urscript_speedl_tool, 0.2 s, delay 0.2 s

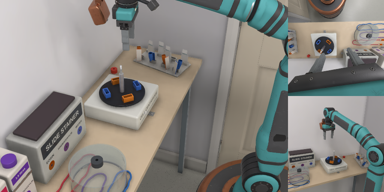R -52 562 1038, 0 100 0, -17 0 -99, 70. Camera 943, 0 60 80, 100 0 0

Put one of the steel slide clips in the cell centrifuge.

speedl(in_tool([0.022, -0.197, 0.087, -0.01, 0.00, 0.22]), a=5)
rq_move(204)
